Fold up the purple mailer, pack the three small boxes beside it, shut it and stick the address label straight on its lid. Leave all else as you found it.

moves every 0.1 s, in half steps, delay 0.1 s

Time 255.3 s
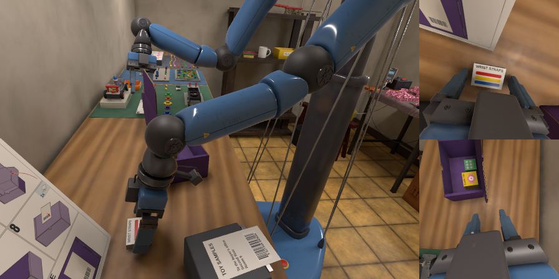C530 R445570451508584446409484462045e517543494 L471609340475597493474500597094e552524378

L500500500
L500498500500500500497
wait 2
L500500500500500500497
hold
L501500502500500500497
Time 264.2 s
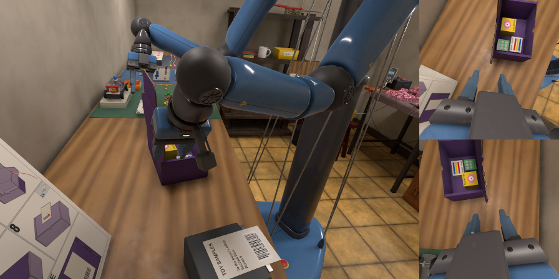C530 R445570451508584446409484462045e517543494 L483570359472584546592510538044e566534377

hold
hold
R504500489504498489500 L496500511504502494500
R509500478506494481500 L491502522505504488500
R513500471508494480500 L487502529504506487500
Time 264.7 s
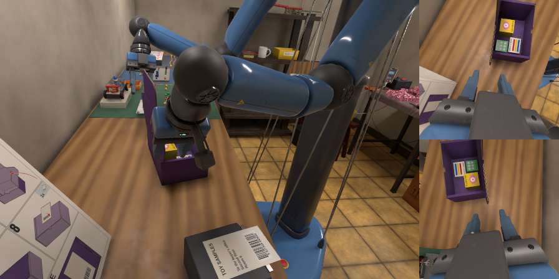C530 R446570449515584448409492460045e514541492 L483570362476585548593506537044e563532377

R514500466507496483500 L486500534505504488500
R521500456504498491500 L482498545504502494500
R525500452 L483498551
R521498461 L487498542
R513498476 L491498527
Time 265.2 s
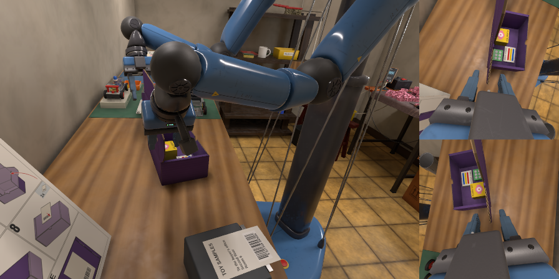C530 R451570438522585452409500458045e513540488 L478570373481585550594500535044e559531380

R505498488 L496498513
hold
R500500500
R501500502500500500460 L502500499500500500460
R501498502500500500460 L502500499500500500460
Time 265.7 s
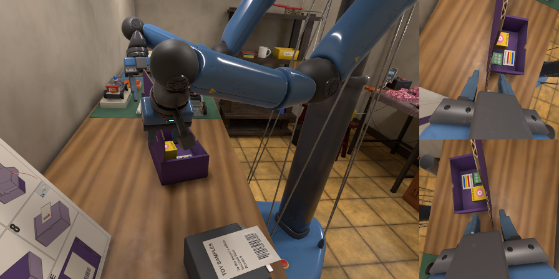C530 R452570436522585452409500458045e513540487 L478570375481585550594500535044e559531381

R500498500500500500460 L502500499500500500460
hold
R500500500500500500460 L500500500500500500462
hold
hold
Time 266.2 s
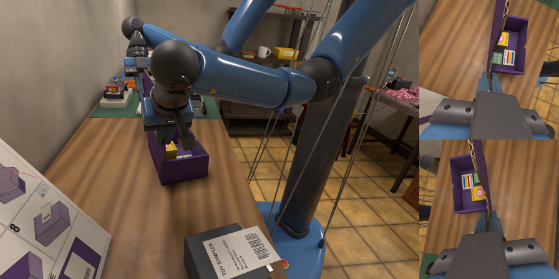C530 R452570436522585452409500458006e513540487 L478570375481585550594500535006e559531381

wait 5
L501498502
hold
hold
R505500502500516500500 L504498504500484500500
R511500504500532500500 L510498506500468500500
R515500504498536501500 L513500509500462500500
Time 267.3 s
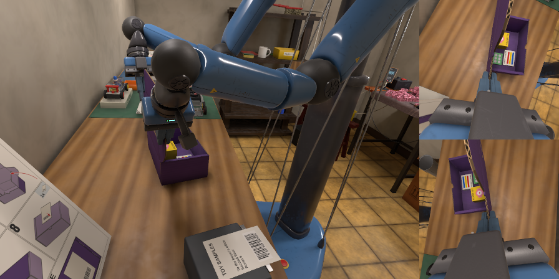C530 R452570437518585450406500466006e517542488 L478570375477585548590500543006e563535383

R515500504499538503500 L513500509499462503500
R515500504499538503500 L512498510499464503500
R516500501499536503500 L510500511499464503500
R515502499496536502500 L510500511500462504500
R516502496496538504500 L511500513501462506500
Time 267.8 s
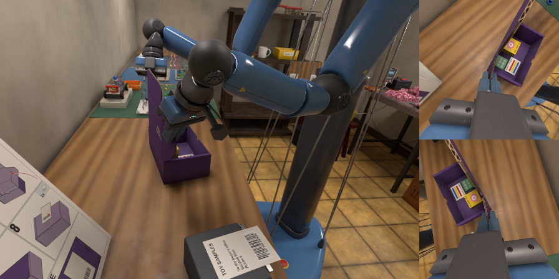C530 R456570438498585447400498500006e531548492 L482570377461585536570502571006e575543390

R519500497496538504500 L509500513501464506500
R519502497496536504500 L510502515499464507500
R516502496496536504500 L508502516499464507500
R516502496494536505500 L508502516500464509500
R515504495494536505500 L507502514500464509500
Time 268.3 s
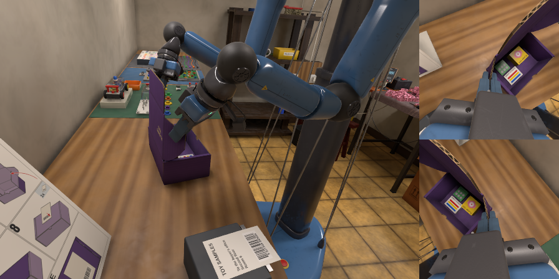C530 R460570438475582448407494535005e546551496 L485571380446582519541506591006e588548398

R517506494494536505500 L508504516500464509500
R517506494492536506500 L508504516501464511500
R517506494490536507500 L505504515502464513500
R517506494491534509500 L505506515502464513500
R514510493491534509500 L505506515502466513500
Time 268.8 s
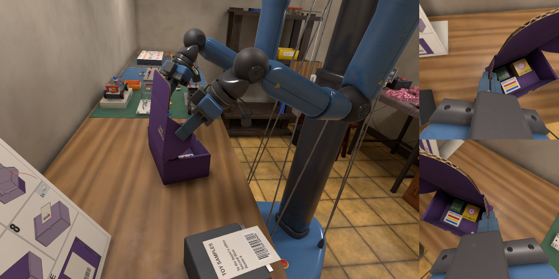C530 R465571437454576455425493565002e559551502 L487572384435576499507508599006e600551405

R514510493488534508500 L505504515502466513500
R514510493487534506500 L505504515503466514500
R513510491487534506500 L504506516503466514500
R513510491488532508500 L503506514504468516500
R513510491487532509500 L503506514506468517500
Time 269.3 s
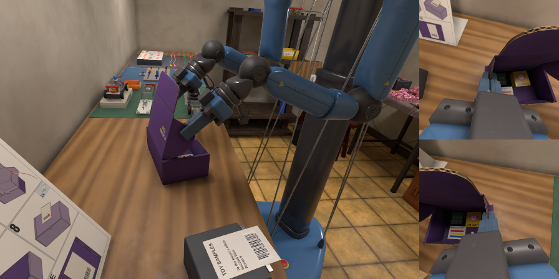C530 R469573435435567465450497587002e565550509 L489574388430567478474504596006e608551407

R514512493485530510500 L504508513504470518500
R514514497487518515500 L507512510499480521500
R513518504490506521500 L513514507494494523500
R514520506489502523500 L514514506490500525500
R514520506490500525500 L514516506490500525500
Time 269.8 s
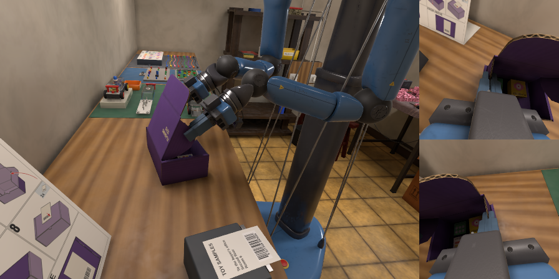C530 R472576434420552470466503594002e568549517 L491577390423552464457498590006e617551407

R512520505492500524500 L512516505490500525500
R511522504492500524500 L511518504489500523500
R508520503491500522500 L509518504491500522500
R508518503494500519500 L506514504492500520500
R504512500496500515500 L505510502494500514500
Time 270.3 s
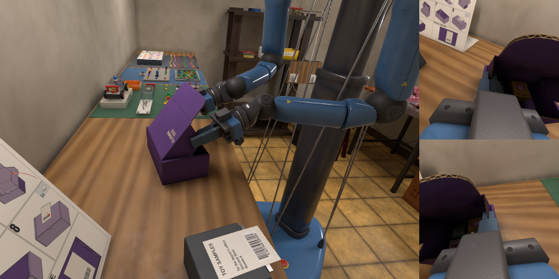C530 R475581436411530466465504594002e569547522 L493581392413530460458497591006e623551405

R504508498498500510528 L504506503497500508500
R502504499 L501502502499500503500
hold
L500500500
hold
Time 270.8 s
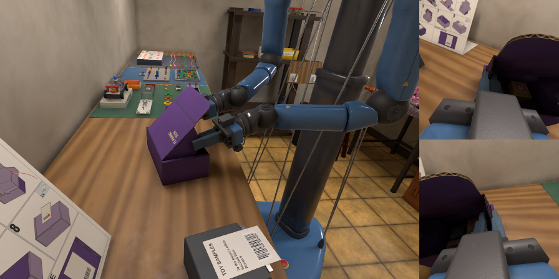C530 R476582436410524465465504593029e569548522 L494582392412525460458497591006e623550405

hold
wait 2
R506498504
R539490516
R572478529
R577470533504498500500
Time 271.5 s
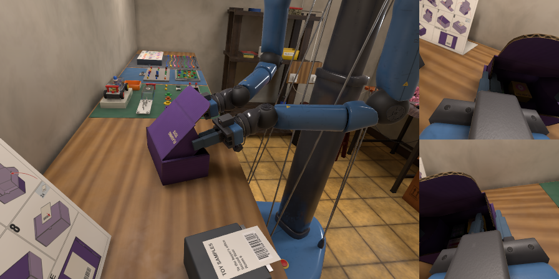C530 R482581438410525465465504594030e569545530 L494583392412524460458497591006e623550405

R562466530510494502503
R537472520519490502500 L500500500
R516478510526486503505
R507478505530482503500
R506478504533482504500
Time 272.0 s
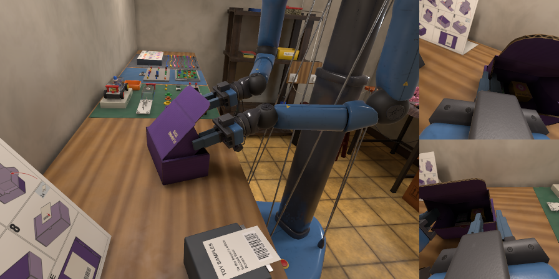C530 R494573444413529461457488589035e568540542 L494582392412525460458497591006e623550405

R504478507532482502500
R502476508530482503504
R501474506530482503500
R501474506530482503500
R500476504531482504500
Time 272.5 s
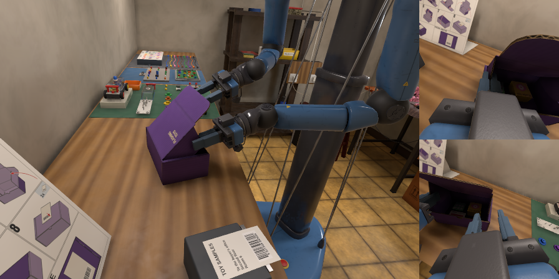C530 R494567445419540457443463573039e575538543 L494582392412525460458497591006e623550405

R500478504531482504504
R502478504532482502500
R503480501532482502500
R503482496531482504500
R501482493531482504500
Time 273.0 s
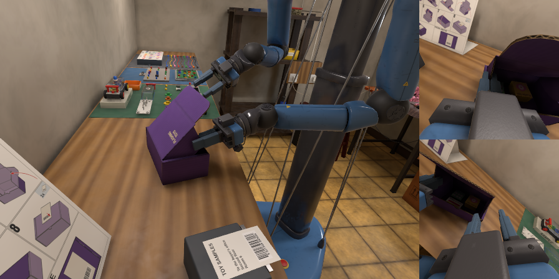C530 R495561446425550457434443548043e578539540 L494582392412525460458497591006e623550405

R501480488532482502500
R503480483532482502503
R504482473530482503500
R505484466530484503500
R506486463530484503500
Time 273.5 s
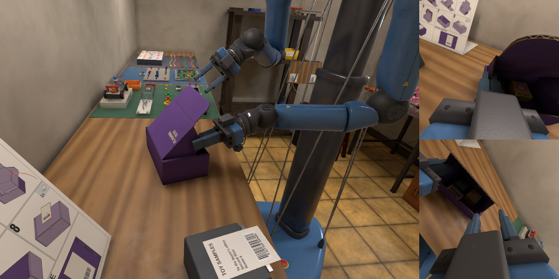C530 R496556441431561461430431517043e570545530 L494582392412525460458497591006e623550405

R507488461532482502500
R506488459532482502500
R506488459530482503500
R505488462530482503500
R504488464529484504500
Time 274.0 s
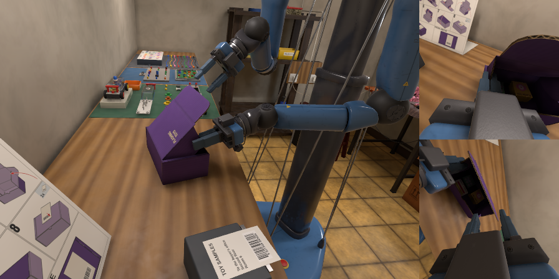C530 R498552430435569469432429484046e560550512 L494582392412525460458497591006e623550405

R504492476519490502500
hold
hold
hold
hold
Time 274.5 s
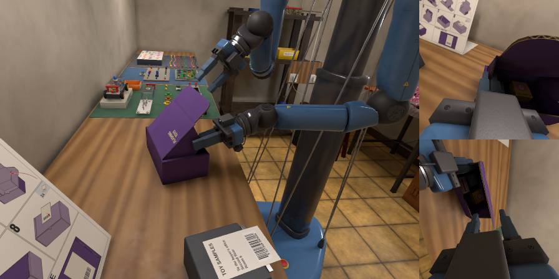C530 R499551426436572474434431472046e557551506 L494582392412525460458497591006e623550405

R472528494499498498500
R447552488499496498500
R454544489500496500500
R475524495
R490510498
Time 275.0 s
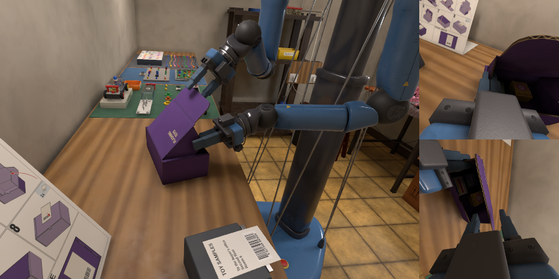C530 R490559424437572472434431470046e558551506 L494582392412525460458497591006e623550405

hold
hold
R500498500500500500460
R500500500500500500460
R500500500500500500460
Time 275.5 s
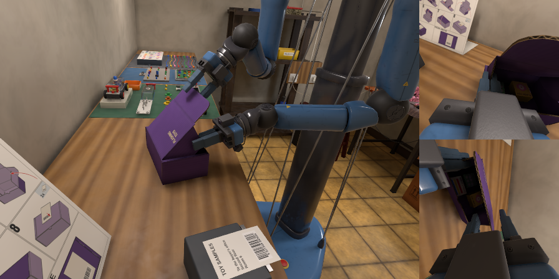C530 R490560424437572472434431470039e558551506 L494583392412525460458497591006e623550405

R500500500500500500461
hold
hold
hold
hold
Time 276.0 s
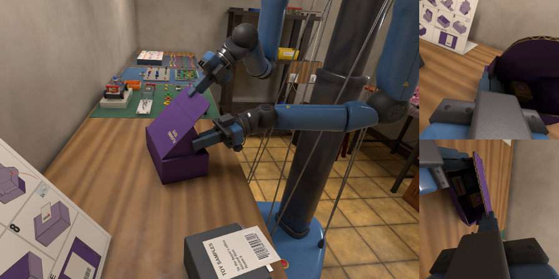C530 R490560424436572472435430470002e558551506 L494583392412525460458497591006e623550405

hold
hold
L500500500500500500524
hold
hold
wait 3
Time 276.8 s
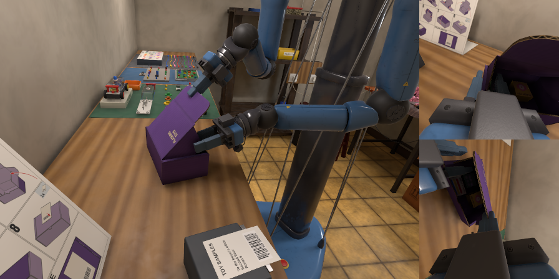C530 R490560424436572472435430470002e558551506 L494583392412525460458497591030e623550405

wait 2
L522492509
L561482528
L580480521503500496493
L572480488505500488500
L553486458507500479482
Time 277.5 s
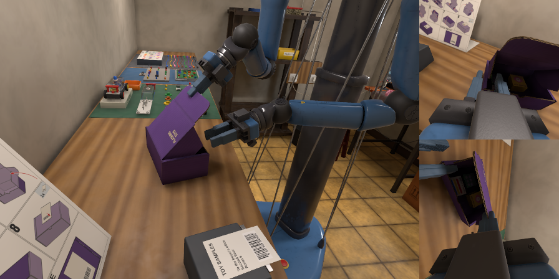C530 R490560424436572472435430470002e558551506 L509579394413529461458497591028e637547402

L532490439510500475500
L520492432512500474493
L512494429511500472500
L507494429513502471495
L496496437514500470500
